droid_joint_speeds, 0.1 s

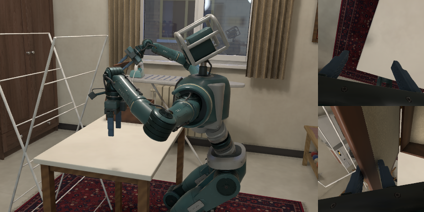R joints 132 65 -107 89 -74 62 -73, 568 -345 314, 69 30 -66, -69 0 -73, 30. L joints 96 86 -68 123 106 -113 47, 310 372 164, -1 0 -100, 12 -99 0, 90. Torso joints 273. Base. Camera -142 1445 550, 24 -94 -24, -97 -26 3

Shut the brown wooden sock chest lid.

[0.02, 0.77, 0.15, 0.78, 0.08, -0.03, -0.08, 0.74, 0.00, 0.00, 0.00, 0.00, 0.00, 0.00, -0.01, 0.18, 0.000, 0.000, 0.000, 0.00]
